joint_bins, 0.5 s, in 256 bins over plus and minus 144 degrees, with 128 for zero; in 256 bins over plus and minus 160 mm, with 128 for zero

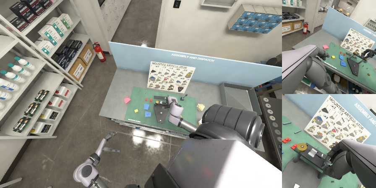R joints -44 13 116 -30 -60 79, 199 -405 149, -1 -2 -100, 54 -84 1, 19, tips 15 30 124, 22 65 125, 5 64 125, -12 43 56, -28 40 51. L joints -14 6 120 60 -90 8, 298 93 244, -50 -67 -55, -86 47 21, 96, tips 15 12 123, 26 -105 124, 5 -106 125, -16 -106 122, -40 -102 103. Torso joints 752. Base. Head -48 66. Camera 200 -44 962, 27 -30 -91, -74 -67 0

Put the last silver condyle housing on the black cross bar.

128 128 128 128 128 128 86 127 113 130 129 138 129 128 138 130 128 127 130 128 127 130 128 128 128 128 128 128 255 128 128 128 128 128 128 128 128 128 128 128 128 128 128 128 128 128 128 128 128 128
